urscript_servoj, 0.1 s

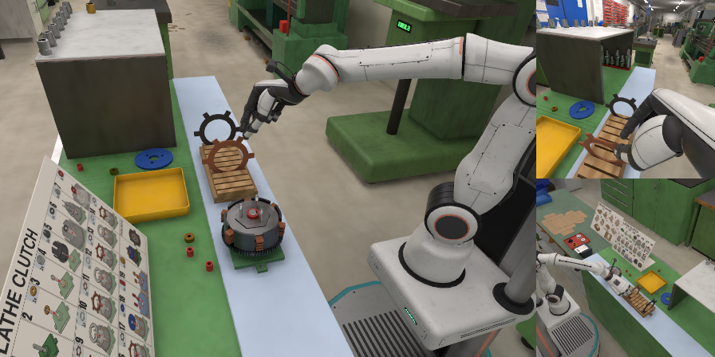R joints 42 -14 119 -30 36 62, 473 -379 1001, 50 -1 -86, 0 -100 2, 2, tips 21 50 177, 22 84 178, 9 62 105, -14 57 94, -30 56 85. Torso joints 338. Base. Camera 709 506 1498, -27 -77 -59, -95 30 4
servoj([0.7395, -0.2443, 2.0724, -0.5237, 0.6209, 1.0850])
rq_move(252)
set_thumb([0.021, 0.050, 0.177])
set_index([0.022, 0.084, 0.178])
set_middle([0.009, 0.062, 0.105])
set_ring([-0.014, 0.057, 0.094])
set_little([-0.030, 0.056, 0.085])
set_torso([0.338])
set_base([0.000, 0.000, 0.0000])

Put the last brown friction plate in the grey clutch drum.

servoj([0.7311, -0.2297, 2.0768, -0.5419, 0.6048, 1.1180])
set_index([0.023, 0.084, 0.178])
set_little([-0.030, 0.056, 0.084])
set_base([0.000, 0.000, 0.0001])
